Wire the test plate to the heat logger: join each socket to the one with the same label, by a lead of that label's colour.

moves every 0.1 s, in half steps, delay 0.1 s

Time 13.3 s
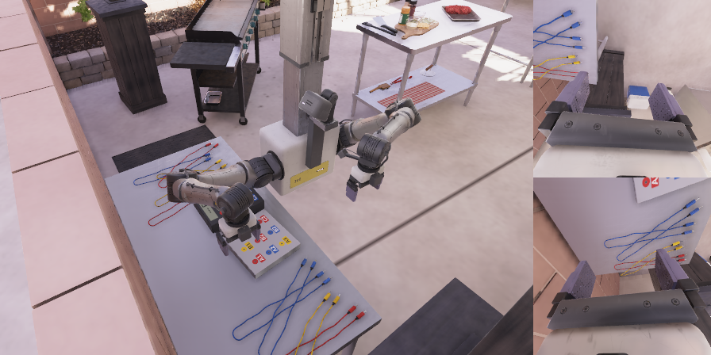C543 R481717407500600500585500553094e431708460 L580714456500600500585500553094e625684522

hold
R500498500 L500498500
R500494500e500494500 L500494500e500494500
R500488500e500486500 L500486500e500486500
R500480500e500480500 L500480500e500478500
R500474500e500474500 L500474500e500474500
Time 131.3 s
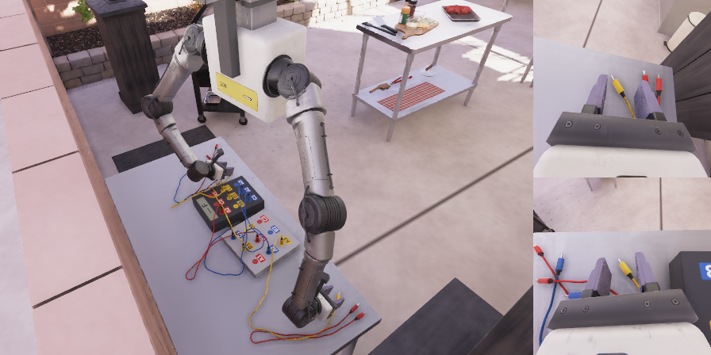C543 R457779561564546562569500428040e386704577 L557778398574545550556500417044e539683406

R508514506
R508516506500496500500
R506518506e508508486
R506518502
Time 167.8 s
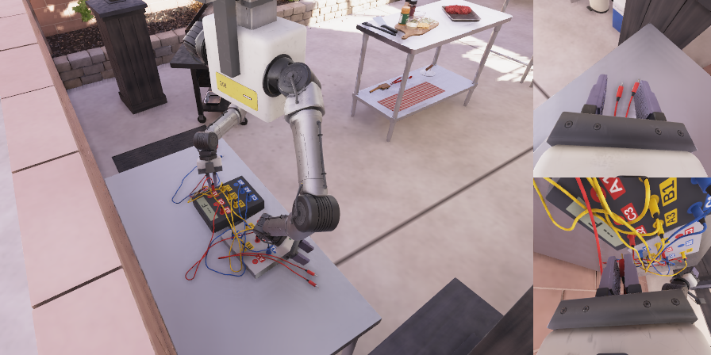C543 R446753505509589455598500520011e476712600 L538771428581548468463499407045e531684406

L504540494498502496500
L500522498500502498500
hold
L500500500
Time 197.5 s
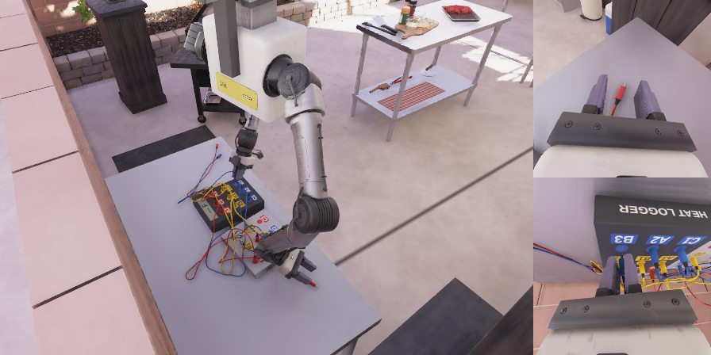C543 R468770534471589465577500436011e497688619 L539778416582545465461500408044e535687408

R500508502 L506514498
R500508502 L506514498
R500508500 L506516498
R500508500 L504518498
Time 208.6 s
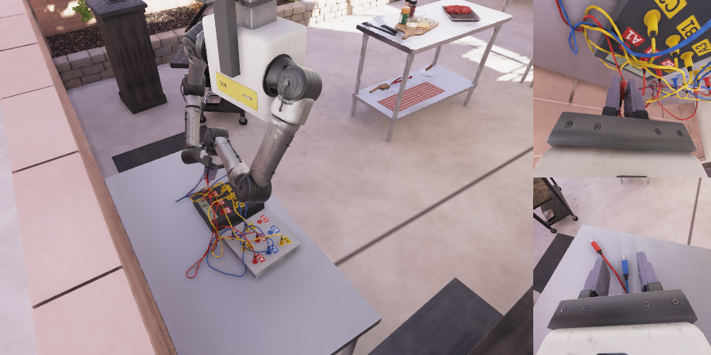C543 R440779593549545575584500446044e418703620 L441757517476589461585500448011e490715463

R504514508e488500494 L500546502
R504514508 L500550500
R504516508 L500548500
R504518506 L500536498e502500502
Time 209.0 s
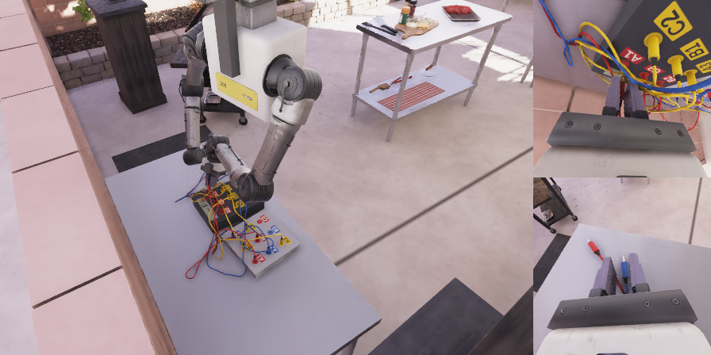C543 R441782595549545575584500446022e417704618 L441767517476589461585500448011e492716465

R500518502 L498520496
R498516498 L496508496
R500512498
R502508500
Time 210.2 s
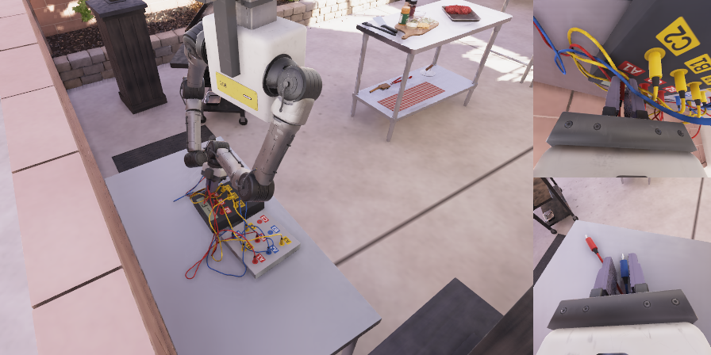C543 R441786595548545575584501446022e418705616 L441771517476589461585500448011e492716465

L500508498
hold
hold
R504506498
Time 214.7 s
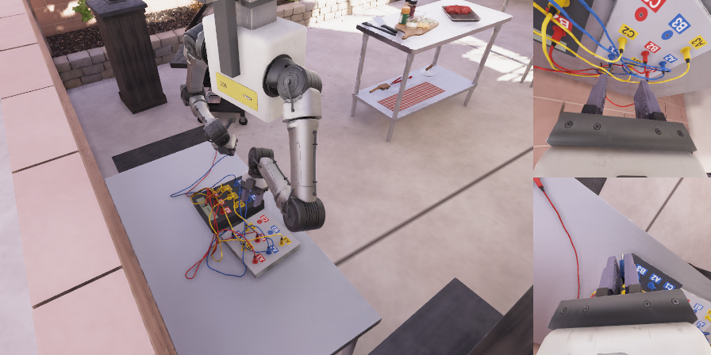C543 R464749551523591535596485475011e419711608 L487750477477589462585500448044e531700420

R551504401468490506500 L573500427e589424451
R549504401468488506500 L573500427e590418459
R549502401468488508500 L573500425
R549502399468490508500 L575500427e608414487
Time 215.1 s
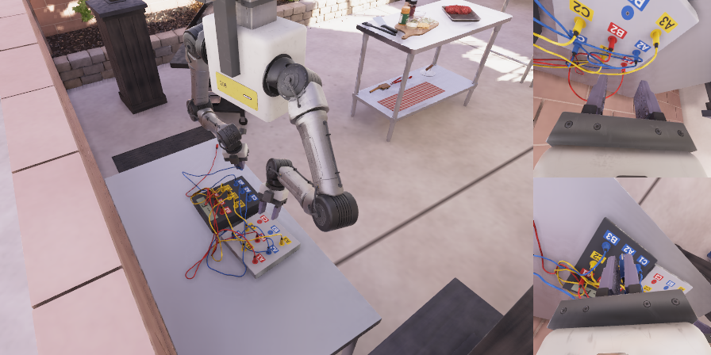C543 R475750528516598513598486487011e427719592 L503750460477589462585500448044e550684409

R551502399468490506500 L575500427
R551502403470488506500e539514432 L573500427
R549502403468488506500e541508436 L573498425
R549506403468490506500e533506436 L573498425
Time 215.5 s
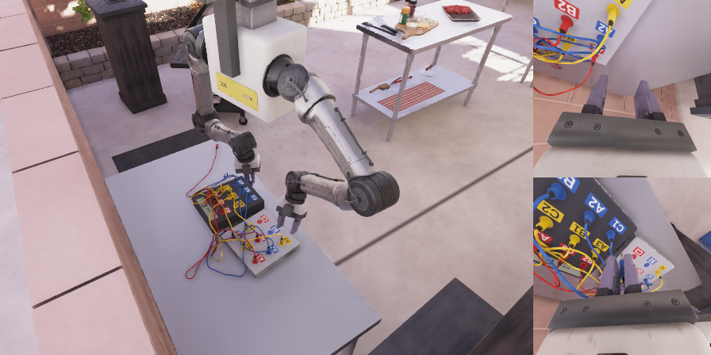C543 R488750503510599488599490500011e438724572 L522750442477589461585500448044e576659408

R547512403468490506500 L573500427
R543520409470490506500 L573500427
R541528416472490506500 L573500429
R535538432478492504500 L569500433
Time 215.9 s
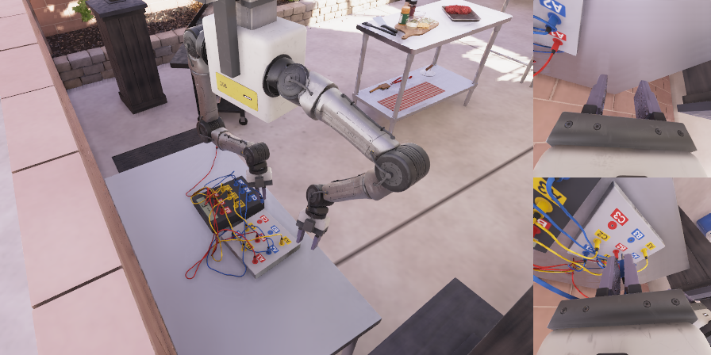C543 R497753485507595468600495508011e442724561 L536750428477589461585500448044e586646412

R525546448482494504500 L565498439
R514552468488496502500 L553500453
R508554484494498500500e500498488 L538500466
R502552494 L518500482
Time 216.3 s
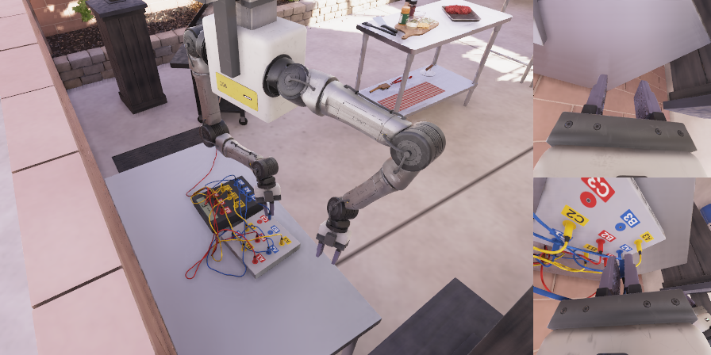C543 R503763472507589455599500514011e446724553 L551750414477589462585500448044e594634418

R498548498
R498538502
R498530504
R500516502
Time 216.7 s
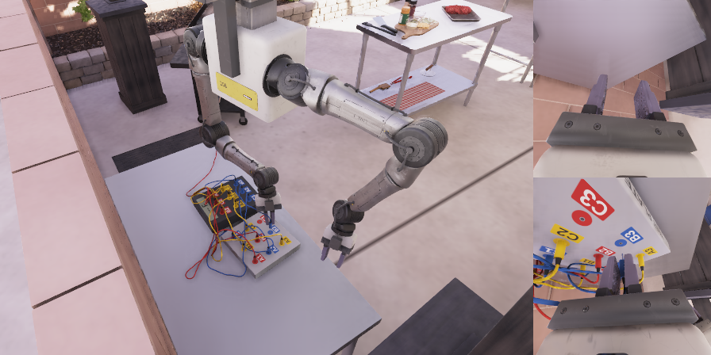C543 R503773471507589455599500514011e447724553 L553750412477589462586500448044e594634418

hold
hold
hold
R500506500
R500512500
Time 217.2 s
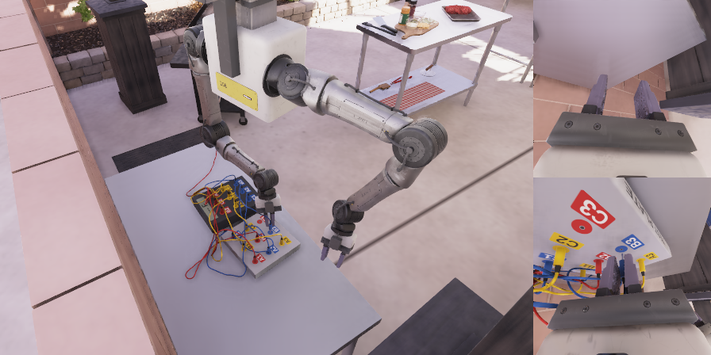C543 R503774472507589455599500514011e447724553 L553750412477589461586500448044e594634418

R500512500
R500508500
R500506500500498500500
R500508500
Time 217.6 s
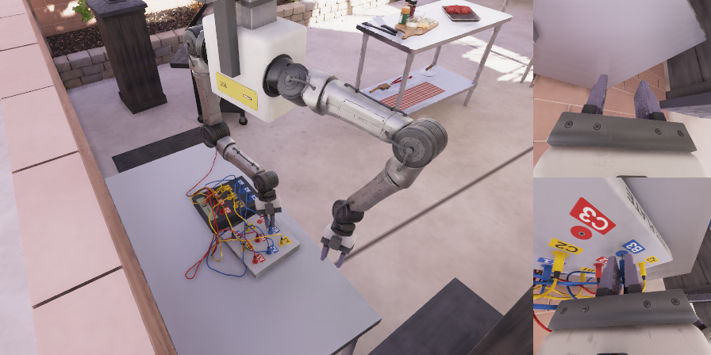C543 R503777472507589455599500514011e447724553 L553750412477589461586500448044e594634418

hold
hold
R500502500
R500496500
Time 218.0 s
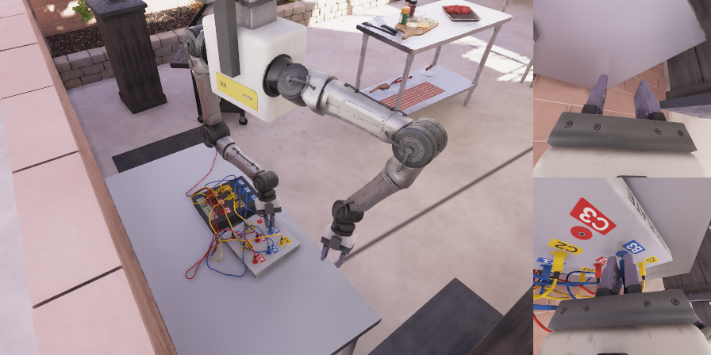C543 R503777472507589455599500515011e447724553 L553750412477589461586500448044e594634418

R500490500
R500490500 L500500500
hold
R500498500
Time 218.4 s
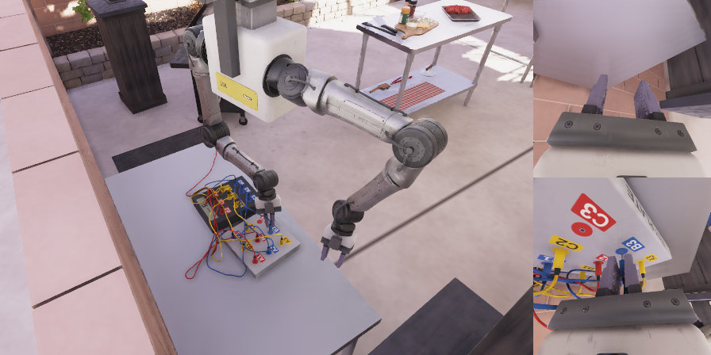C543 R503775472507589455599500515011e447724553 L553750412477589461586500448044e594634418

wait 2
R500504500498502500500
R500508500494502500500
R500510500
R500508500
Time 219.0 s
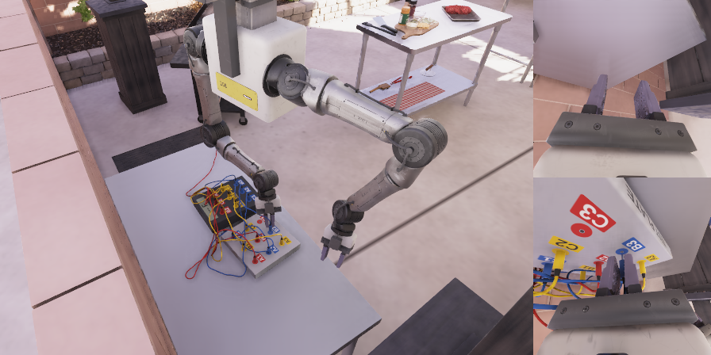C543 R503776472507588453599500514011e447724554 L553750412477589461586500448044e594634418

R500506498
R500508498
R500506498
hold
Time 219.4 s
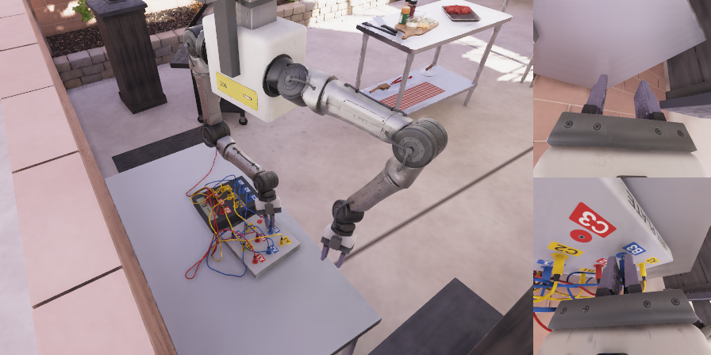C543 R503778472507588453599500514011e447724554 L553750412477589461586500448044e594634418

hold
hold
R500508502
R498512504
R498514506
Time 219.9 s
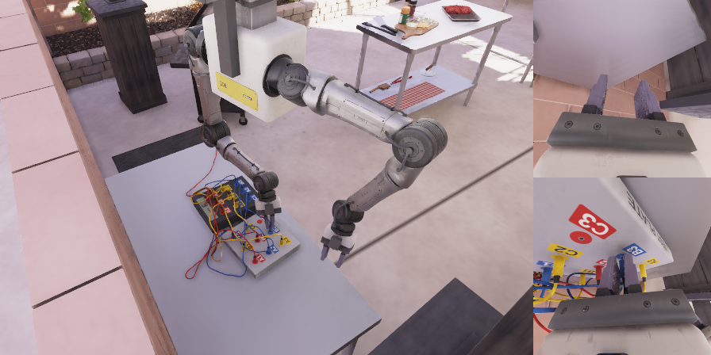C543 R503778472507588452599500514011e447724554 L553750412477589461586500448044e594634418

R498518508
R498520508
R498522508
R498520508
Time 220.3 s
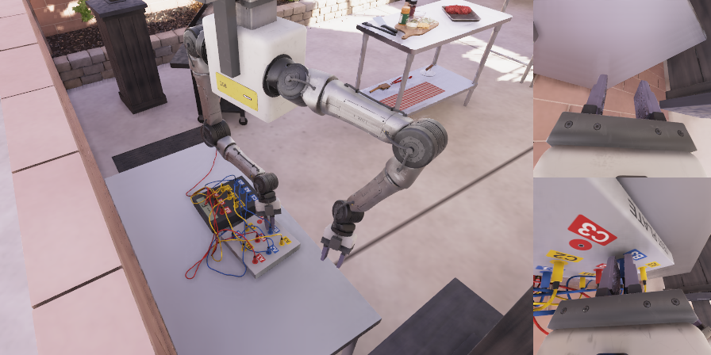C543 R503780472507587451599500514011e447724555 L553750412477589461586500448044e594634418

hold
R498512506e494500492
R498502502
R498500502
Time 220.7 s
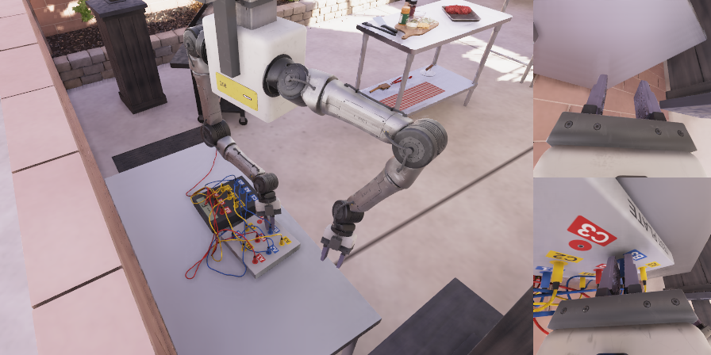C543 R503780472507587451599500514011e447724554 L553750412477589461586500448044e594634418

hold
hold
R500500502502500500511
hold
hold
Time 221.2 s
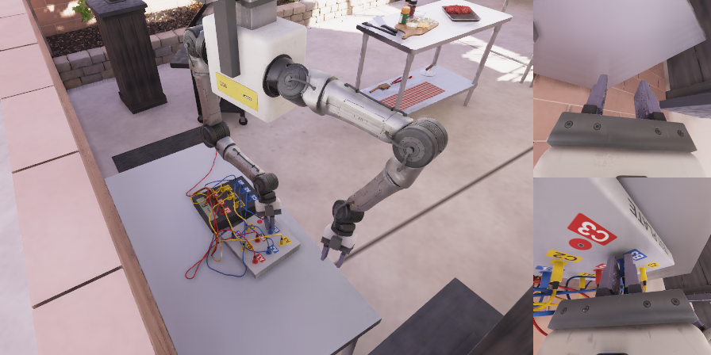C543 R503780472507588453599500514011e447724554 L553750412477589461586500448044e594634418

hold
hold
hold
R500496500
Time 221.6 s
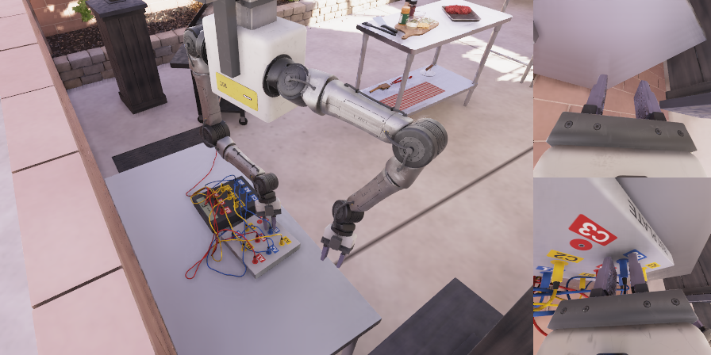C543 R503780472507588453599500514022e447724554 L553750412477589461586500448044e594634418

R500488498504500500500
R500482496508500502500
R500476494510500502500
R500474496510500502500
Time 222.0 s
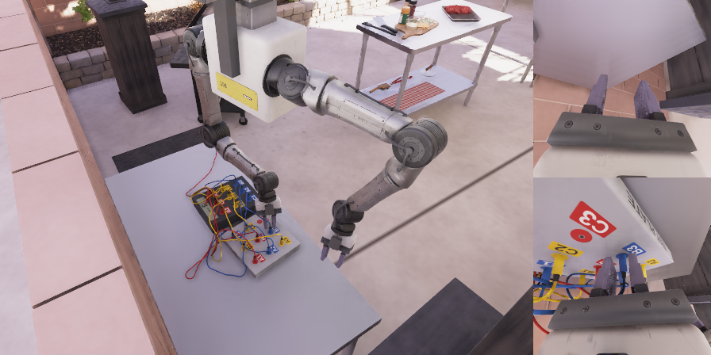C543 R503777471506590457599500514022e447723553 L553750412477589461586500448044e594634418

R500478498508500502500
R500486498
R500494498502500500500
hold
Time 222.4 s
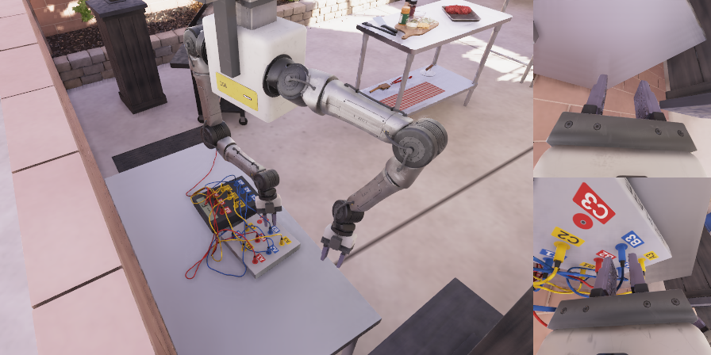C543 R503773471505592461599500514022e448723551 L553750412477589461586500448044e594634418

hold
hold
R498480512500500500504
R494458524502500500522
R486444542508502500500
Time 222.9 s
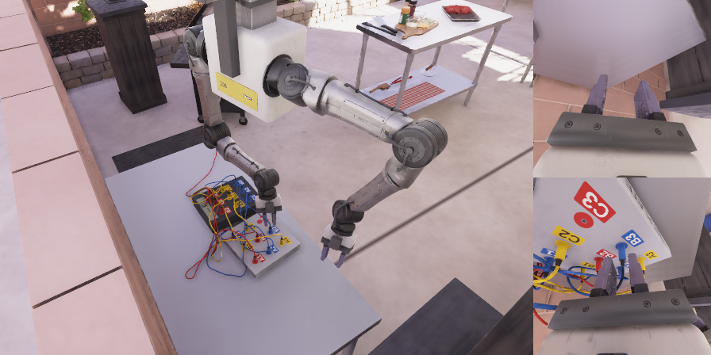C543 R503770473506592462599500514022e447723553 L553750412477589461586500448044e594634418

R479438554514502500500e480504528
R473436566520502502500e478502530
R467442576524502502500e480502536
R461456586526502500500
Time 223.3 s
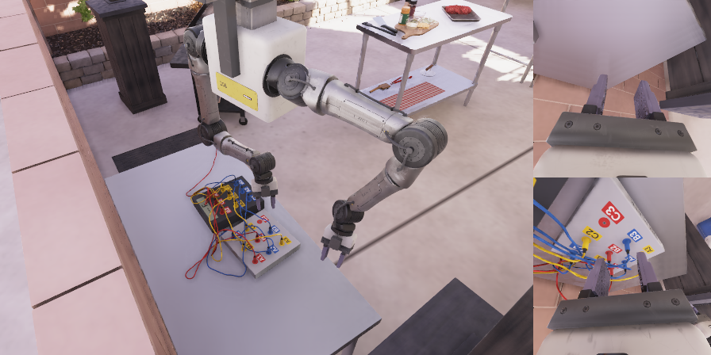C543 R498756485504596472599499513044e442724560 L553750412477589461586500448044e594634418

R457470591528502502500
R455484595530504502500
R455494599530504502500
R451498601530502502500
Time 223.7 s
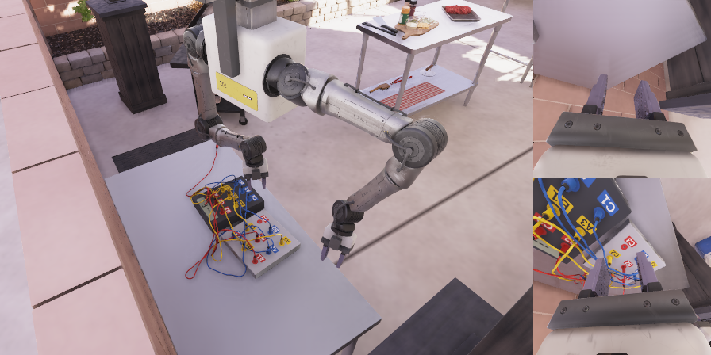C543 R490750502504599490599497511044e439724569 L553750412477589462586500448044e594634418

R451500601530502502500e463490566
R451502601530504502500e461486566
R453500601530504502500e451482561
R453500601528502500500e414476533
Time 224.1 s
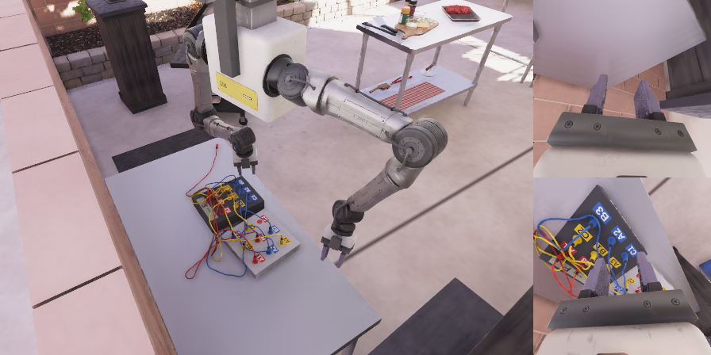C543 R479749524502599511600497508044e431722584 L553750412477589462586500448044e594634418

R451498599528502502500e396470519
R447498599530502502500e412464529
R451498601530504500500e433460547
R453498601530504500500e447456559
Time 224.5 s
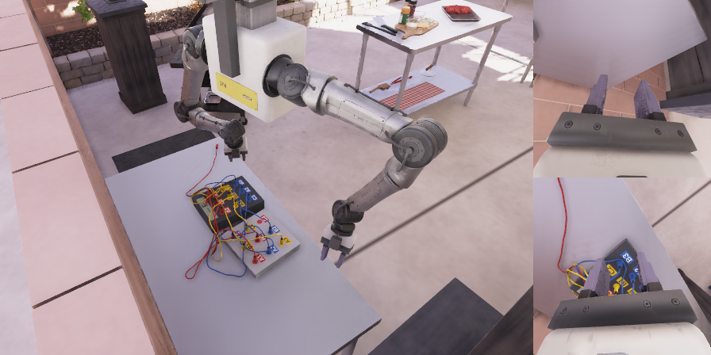C543 R468749546501595532600497506044e412715591 L552750412477589461586500448044e594634418

R453498599530502502500
R453498599530502502500
R451496599528502502500
R451494599528502500500
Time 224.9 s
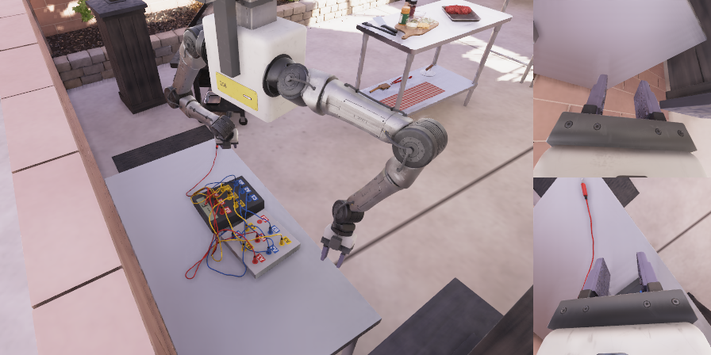C543 R456748571501584554600497502044e400702609 L553750412477589462586500448044e594634418

R453496597528504500500
R455506591528504502500
R459518586528502502500
R463536576528502502500
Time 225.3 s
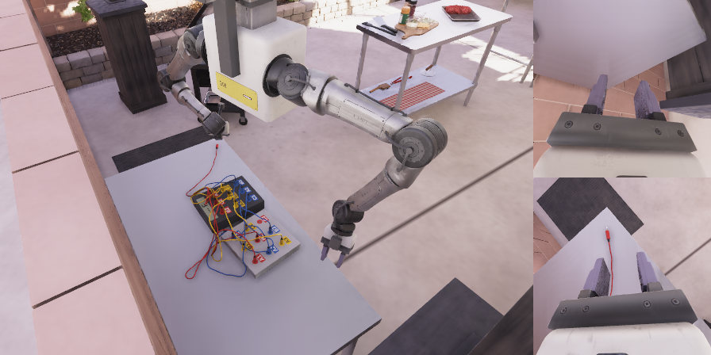C543 R446749592502571571600498499044e393689619 L553750412477589462586500448044e594634418

R467554566526502500500
R471570558526502500500
R475578550526502502500
R482578538520502502500
